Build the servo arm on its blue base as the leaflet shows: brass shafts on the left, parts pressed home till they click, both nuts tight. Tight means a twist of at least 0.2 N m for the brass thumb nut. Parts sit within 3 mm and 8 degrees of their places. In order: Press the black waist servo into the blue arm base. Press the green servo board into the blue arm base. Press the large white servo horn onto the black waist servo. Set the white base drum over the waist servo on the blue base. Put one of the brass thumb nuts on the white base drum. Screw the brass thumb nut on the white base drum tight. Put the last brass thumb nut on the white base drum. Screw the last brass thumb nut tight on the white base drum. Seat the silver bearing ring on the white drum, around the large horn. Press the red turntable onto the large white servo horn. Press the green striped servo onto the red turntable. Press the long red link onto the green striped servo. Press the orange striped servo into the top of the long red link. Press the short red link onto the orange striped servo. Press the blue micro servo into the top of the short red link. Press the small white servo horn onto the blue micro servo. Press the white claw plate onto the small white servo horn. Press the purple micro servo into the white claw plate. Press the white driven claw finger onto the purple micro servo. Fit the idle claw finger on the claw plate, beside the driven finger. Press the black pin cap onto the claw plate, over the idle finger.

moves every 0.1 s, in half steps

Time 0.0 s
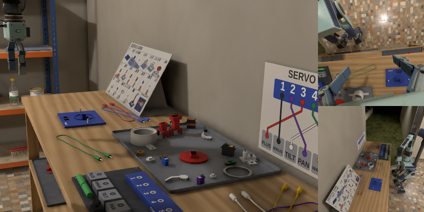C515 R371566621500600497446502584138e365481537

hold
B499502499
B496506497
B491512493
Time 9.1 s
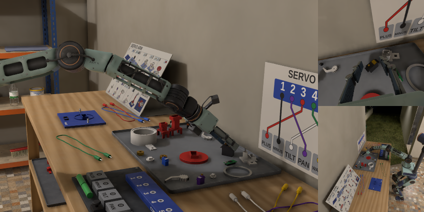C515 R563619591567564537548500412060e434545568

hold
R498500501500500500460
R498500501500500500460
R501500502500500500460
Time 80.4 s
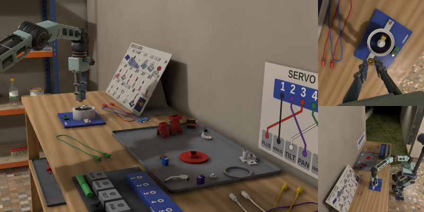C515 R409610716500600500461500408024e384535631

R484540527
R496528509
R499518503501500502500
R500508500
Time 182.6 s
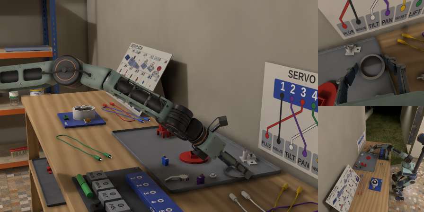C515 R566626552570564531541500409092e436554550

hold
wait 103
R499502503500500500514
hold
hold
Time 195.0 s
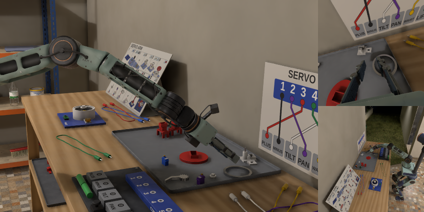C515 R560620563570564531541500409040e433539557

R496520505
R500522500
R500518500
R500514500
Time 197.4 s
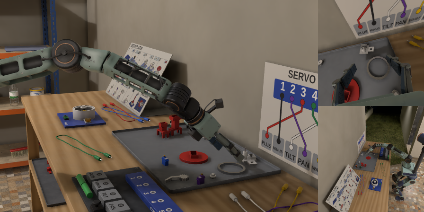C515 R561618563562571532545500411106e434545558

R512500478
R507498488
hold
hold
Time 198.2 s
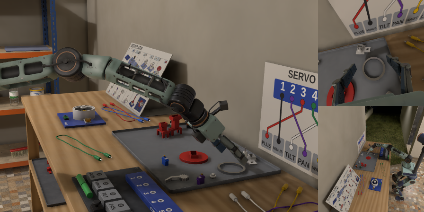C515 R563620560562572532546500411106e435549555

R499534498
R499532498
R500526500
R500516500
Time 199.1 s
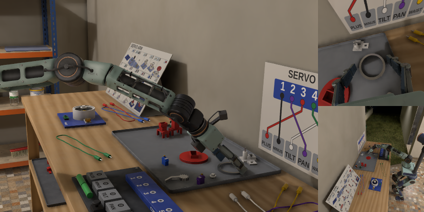C515 R562626560562572531546500411106e436553554

R500500500500500500460
hold
hold
hold
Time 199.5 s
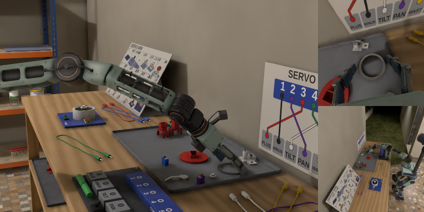C515 R562626560562572531546500411105e436553554

R500502500500500500460
R500500500500500500460
R500502500500500500490
R500502500500500500490
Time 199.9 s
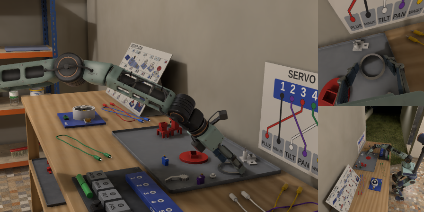C515 R562626560562572532546500411089e436553554

R500502500500500500490
hold
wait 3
R498480504
R491458508
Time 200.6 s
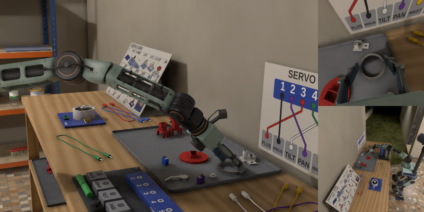C515 R562624560562572532546500411089e436551555

R471444528500498500500
R449450550501494502500e469408541
R429456571501486502500e460402542
R418462579498480501500e456406535
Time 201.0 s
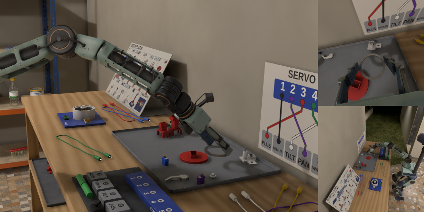C515 R550614572560572536551500414089e430533562

R412468585499476503500
R413474587499476503500
R411478588501472502500
R409482587501470502500
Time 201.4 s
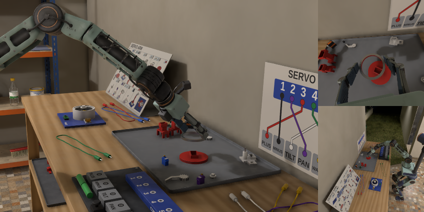C515 R531609590552572546566499425089e420516566

R408484587501470502500
R410484589501468502500
R410484589501466502500
R411486588501466502500
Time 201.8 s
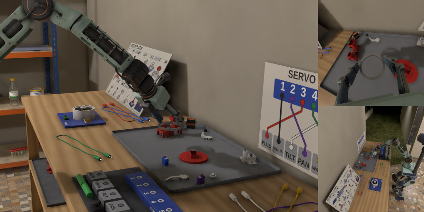C515 R511605609540572557582499442089e411506568

R411490588501466502500
R410490589501466502500
R408490587501466502500
R408492587500464500500
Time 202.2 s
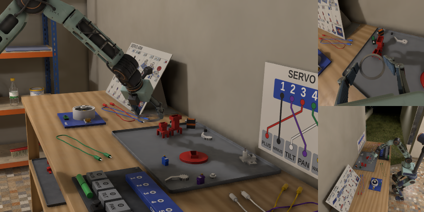C515 R491603628525572565594500465089e405501571

R410494586500464500500e478490526
R408494587501466502500
R408494587501466502500
R409494584501468502500
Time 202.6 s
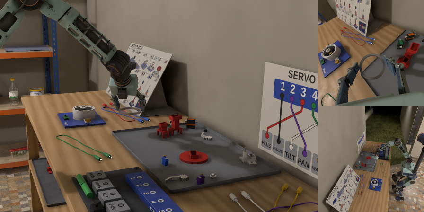C515 R471602647507572569599500489089e400499576

R410498586500468500500
R409498587500468500500
R407500585501470502500
R409500584501472502500
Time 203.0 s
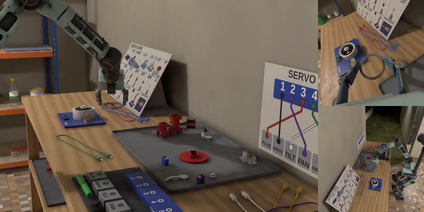C515 R451602665491572569599500512089e397499582

R410502586500472500500
R408502587500474500500
R410506586500476500500
R412508582501478502500
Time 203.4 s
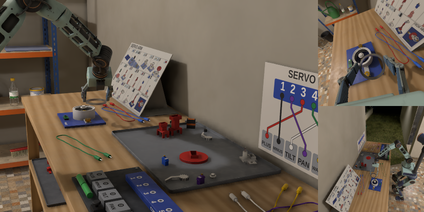C515 R431603684478572566595500531089e395500590

R420514575501484502500
R431518566502490499500
R453520545
R471524526
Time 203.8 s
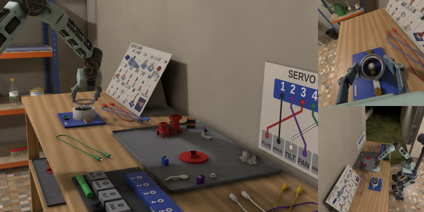C515 R418608696474572564593500537089e393503597

R488522510
R498516504
R500510500
hold
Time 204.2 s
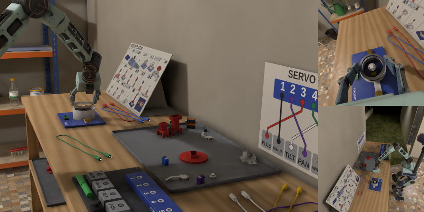C515 R417611697474572565593500537089e394505599

hold
hold
R501502497
R500506496
R500508496
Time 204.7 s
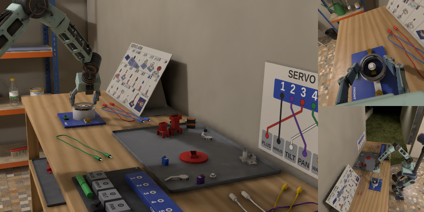C515 R417612697474572565593500537089e394505599

R499510498
R500512500
R500512500
R502508499
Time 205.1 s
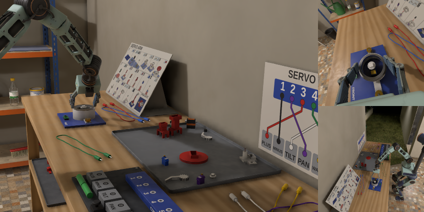C515 R417614697474572565593500537089e395506599

hold
R500502500498500501500
hold
hold
hold
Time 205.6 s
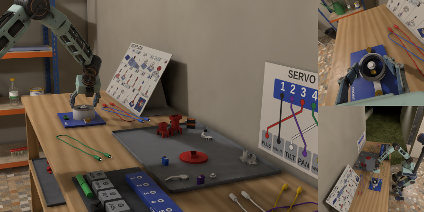C515 R417614697474572565593500537089e395506599

R499500503
R502500503
R504500502
R504500500
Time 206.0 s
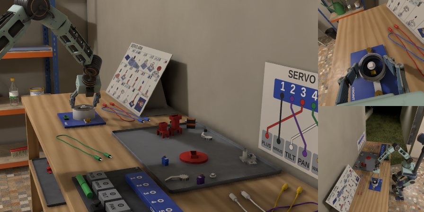C515 R417614697474572564593501537089e395507600

R503500498
R502500496
R501500494
R498500497
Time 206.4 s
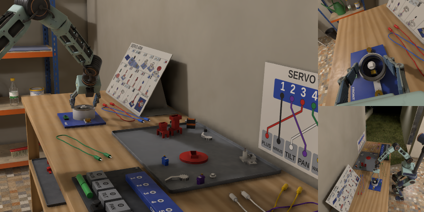C515 R417614697474572565593500537089e396506599

R496500498
hold
R496500500
R498500501
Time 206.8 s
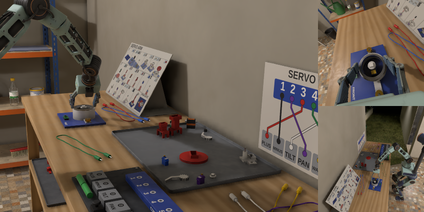C515 R417614697474572564593500537089e395506599

R501500502
R503500501
hold
hold
hold
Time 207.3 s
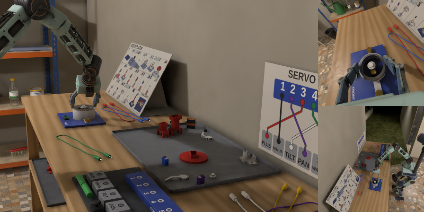C515 R417614697474572564593500537089e395506599

R500500500500500500510
hold
hold
hold
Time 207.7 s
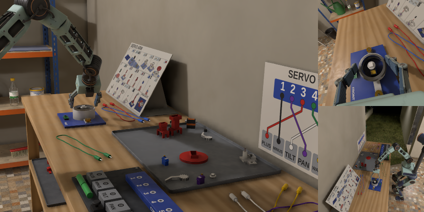C515 R417614697474572564593500537099e395506599

R501490497
R506468494
R520454480499498498500
R542454459496492498500
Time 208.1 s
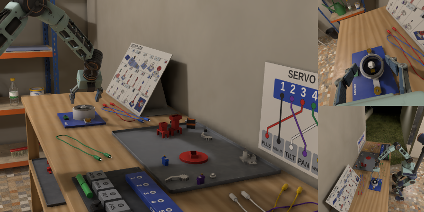C515 R420607694474573564592500538099e393504597

R566462436491486496500
R581472422485482495500
R585482414481478493496
R589488410479474490500
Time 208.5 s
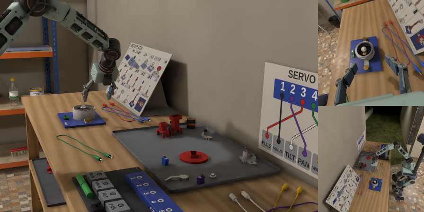C515 R438601677470580551586500551095e397504594

R589492412480470487487
R594496409479468485500
R591500408479468482486
R591500408480466480500
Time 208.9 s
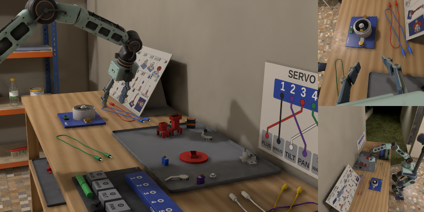C515 R457600657471590531572500570075e404510594

R590502411480466480486
R594504409480466477500
R592506410482464476491
R591506408483464473500
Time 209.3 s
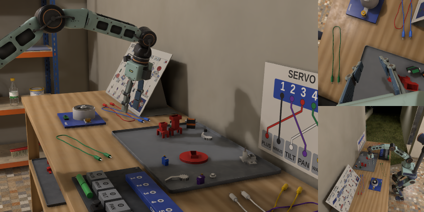C515 R477601637482598511551500586061e411517593

R592510410484466472500
R590508411487466473500
R591510413490466473500
R592512413492468472500
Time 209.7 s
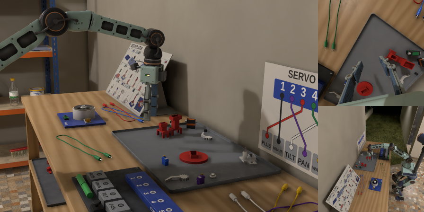C515 R497603618500600500528500596061e415520589

R590514414494470473500
R590514411494470473500
R592520413495472474500
R589522417499474477500
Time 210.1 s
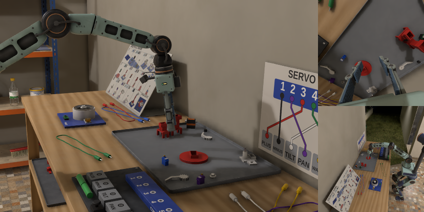C515 R517606599519598498507500600060e419521582

R586524419500478478500
R577526427501482483500
R560528445501488490500
R543530460501496494500
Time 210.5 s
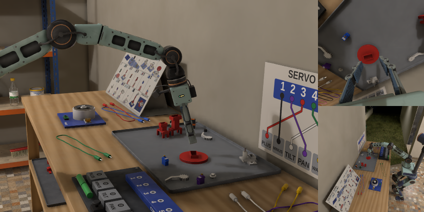C515 R532612584528596501495500600060e426528572

R523526480
R509522492
R502514499
hold
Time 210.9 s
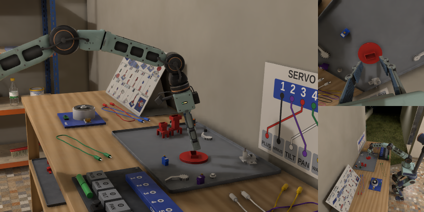C515 R534616582529596501496500600061e428532571

hold
hold
hold
R499512503
R497526502
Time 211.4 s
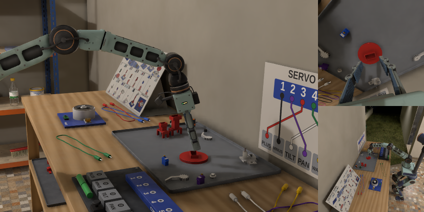C515 R534617582529596501496500600060e428532571

R497534502
R498530501
R500524500
R500514500
